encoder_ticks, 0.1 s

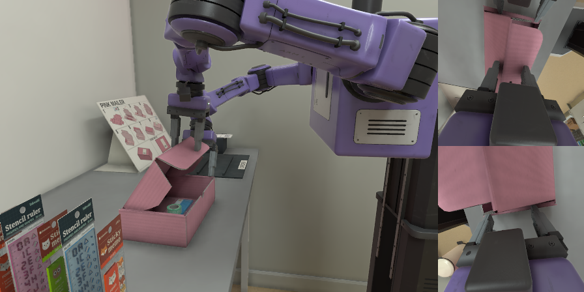R joints 85 51 79 112 -70 -62 -10, 455 -85 81, 4 44 -90, 100 -9 0, 83. L joints 107 25 77 106 -54 -95 13, 452 24 190, 10 -1 -99, -99 8 -10, 49. Torso joints 756. Base. Camera 267 735 358, 14 -96 -23, -99 -14 -1
3010,2625,2944,3325,1247,1338,1930,83,3261,2334,2926,3252,1431,973,2195,49,756,0,0,2048

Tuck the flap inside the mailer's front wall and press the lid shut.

3005,2615,2937,3314,1242,1335,1933,84,3238,2349,2903,3311,1294,1029,2238,49,756,0,0,2048
